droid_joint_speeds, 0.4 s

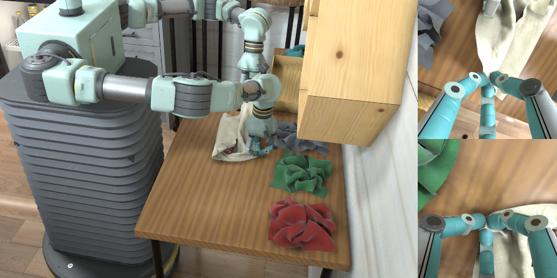R joints 90 3 -110 64 -106 85 44, 569 11 11, 0 0 -100, -99 15 1, 3, tips 0 -12 139, 8 3 137, -7 3 138. L joints 82 42 -77 99 -116 100 -95, 514 154 120, 0 -31 -95, -50 -82 27, 0, tips 0 12 148, 5 -2 149, -5 -2 149. Torso joints 260. Base. Camera 618 -999 846, -16 77 -62, 98 20 0

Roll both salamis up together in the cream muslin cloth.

[0.00, -0.01, 0.00, 0.02, -0.01, 0.00, 0.03, 1.00, 0.000, 0.003, 0.004, 0.002, 0.002, 0.009, -0.002, 0.001, 0.009, -0.02, -0.02, -0.01, -0.04, -0.01, -0.02, -0.02, 0.77, 0.000, 0.000, 0.000, 0.000, 0.000, 0.000, 0.000, 0.000, 0.000, 0.000, 0.000, 0.000, 0.000]
